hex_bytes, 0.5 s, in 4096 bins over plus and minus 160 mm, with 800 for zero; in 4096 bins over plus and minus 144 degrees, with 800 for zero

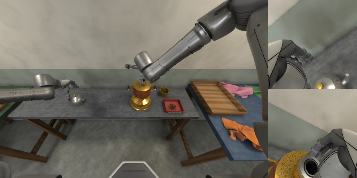R 61 432 502, -1 100 -1, 29 1 96, 46, tips 13 19 134, 26 81 135, 7 82 136, -11 76 132. L -483 553 501, 0 100 0, -3 0 -100, 104, tips 9 10 133, 25 -111 135, 7 -113 135, -12 -113 132. Base. Head 0 46. Camera 685, 0 72 69, 100 0 0

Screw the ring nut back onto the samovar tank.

7F981C8017FC801AF3B338008008008008008008008008008008008007FA801802800800800000800800800800800800800800800800800800800800800800800
